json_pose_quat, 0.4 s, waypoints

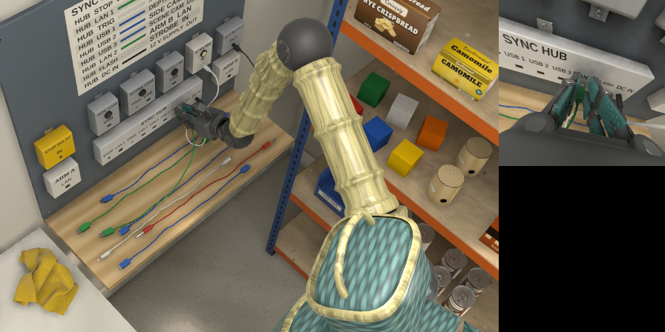R 850 -434 176, 89 -3 -46, -4 -100 -1, 16. Base. Camera 41 466 1696, 30 -48 -82, -76 -65 11
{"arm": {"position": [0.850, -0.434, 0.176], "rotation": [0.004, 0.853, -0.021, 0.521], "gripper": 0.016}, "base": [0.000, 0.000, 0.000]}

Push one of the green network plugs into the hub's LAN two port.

{"arm": {"position": [0.858, -0.435, 0.175], "gripper": 0.000}, "base": [0.000, 0.000, 0.001]}
